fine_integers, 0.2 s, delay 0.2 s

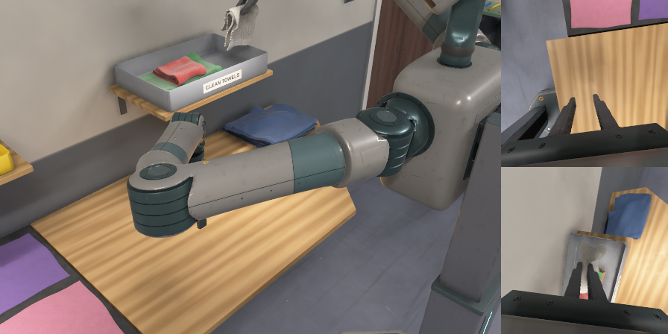R 764 -105 570, 61 0 -79, -79 0 -61, 13. L 459 397 213, 0 0 -100, 100 0 0, 43. Base. Camera -295 1004 1015, 56 -61 -56, -73 -68 0
76427,-10540,57025,-18402,18457,-6284,1308,45884,39679,21310,22237,22177,6,4263,0,0,0

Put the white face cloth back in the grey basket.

84647,-10361,55586,-17591,17633,-7260,1088,45882,39702,21301,22238,22179,-1,4263,13,2,0
